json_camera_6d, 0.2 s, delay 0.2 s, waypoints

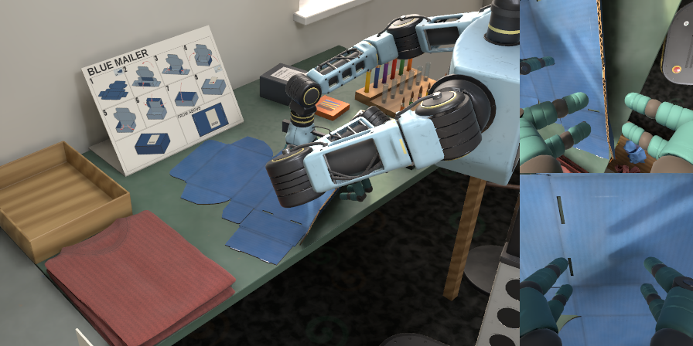R 105 -19 1696, 0 82 58, -50 50 -71, 87, tips 19 -52 131, 19 51 131, -19 52 131, -19 -51 131. L 180 41 1545, -31 64 71, 77 60 -21, 34, tips 19 25 110, 19 -25 110, -19 -24 109, -19 25 110. Base. Camera 1807, 0 -82 -58
{"right": {"position": [0.105, -0.019, 1.696], "rotation": [0.866, 0.291, -0.407, -0.501, 0.498, -0.708], "gripper": 0.087, "thumb": [0.019, -0.052, 0.131], "index": [0.019, 0.051, 0.131], "middle": [-0.019, 0.052, 0.131], "ring": [-0.019, -0.051, 0.131]}, "left": {"position": [0.180, 0.041, 1.545], "rotation": [0.557, -0.484, 0.675, 0.773, 0.600, -0.207], "gripper": 0.034, "thumb": [0.019, 0.025, 0.110], "index": [0.019, -0.025, 0.110], "middle": [-0.019, -0.024, 0.109], "ring": [-0.019, 0.025, 0.110]}, "base": [0.000, 0.000, 0.000]}

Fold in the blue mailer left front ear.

{"right": {"position": [0.105, -0.019, 1.696], "rotation": [0.862, 0.293, -0.414, -0.507, 0.499, -0.703], "gripper": 0.087, "thumb": [0.019, -0.051, 0.131], "index": [0.019, 0.051, 0.131], "middle": [-0.019, 0.052, 0.132], "ring": [-0.019, -0.052, 0.131]}, "left": {"position": [0.183, 0.040, 1.543], "rotation": [0.553, -0.484, 0.678, 0.775, 0.598, -0.205], "gripper": 0.034, "thumb": [0.019, 0.025, 0.110], "index": [0.019, -0.025, 0.110], "middle": [-0.019, -0.025, 0.110], "ring": [-0.019, 0.025, 0.110]}, "base": [0.000, 0.000, 0.000]}
